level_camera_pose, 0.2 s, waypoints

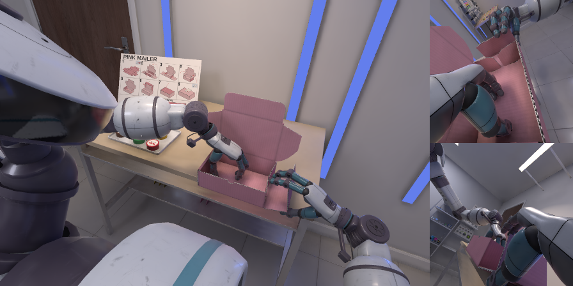R 230 584 544, -74 44 51, -35 -90 26, 104, tips 21 -5 153, 30 119 154, 6 119 154. L 68 622 684, 1 100 2, -99 1 10, 60, tips 21 -18 153, 30 -98 155, 5 -98 155. Base. Camera 1445, 2 58 82, 100 -4 0
R558646386426544551465410526104t500500500i500500500m500500500 L517656421501600502401501510060t500500500i500500500m500500500 B500500500

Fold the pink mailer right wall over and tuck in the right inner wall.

R557641388426544551465410526103t500501500 L517658421502600501401502510060t503500501
